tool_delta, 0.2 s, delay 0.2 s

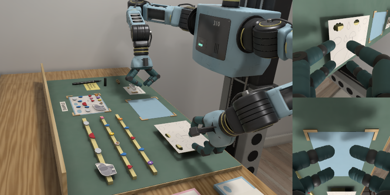R 7 388 1057, 10 97 -24, 93 0 38, 17, tips 19 -16 107, 19 18 107, -19 18 107, -19 -18 107. L 162 367 643, -28 68 68, -25 -74 63, 15, tips 19 15 131, 19 -17 132, -19 -17 132, -19 16 131. Base. Camera 451, 2 37 93, 100 -5 0

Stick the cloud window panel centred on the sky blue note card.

R500500500500500500502t500498502i500500502m500500502r500500502 L488478517492500500498t500498499i500502499m500502499r500498499 B500500500
